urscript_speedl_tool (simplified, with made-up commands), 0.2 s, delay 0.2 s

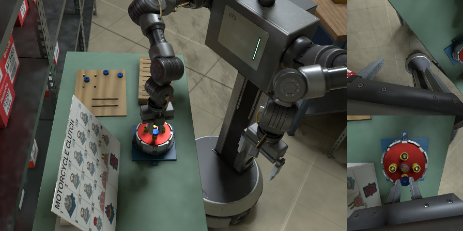R 31 1030 846, 0 100 0, 96 0 28, 22. L 323 858 609, 0 100 0, -62 0 78, 110. Camera 1151, 7 74 67, 100 -9 0

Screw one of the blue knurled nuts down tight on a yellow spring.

right: speedl(in_tool([0.000, 0.000, 0.000, 0.00, 0.00, 0.00]), a=5)
right: rq_move(180)
left: speedl(in_tool([0.000, 0.000, 0.000, 0.00, 0.00, 0.00]), a=5)
left: rq_move(0)
